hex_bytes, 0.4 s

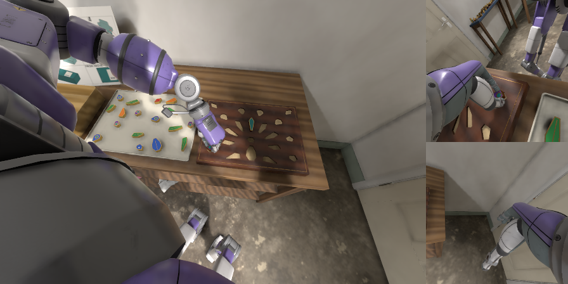R 478 176 -31, 0 100 0, 73 -1 68, 96, tips 15 -12 123, 21 106 124, 4 106 125, -13 107 122. L -9 466 230, 0 100 0, -70 0 72, 8, tips 16 -30 124, 16 -61 125, 7 -45 63, -10 -43 56. Base. Head 37 62. Camera 518, 0 88 47, 100 0 0

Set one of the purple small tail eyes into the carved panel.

8008008008008008000008008008008008008008008008008008008008017FC843800800800FFF800800800800800800800800800800800800800800800800800
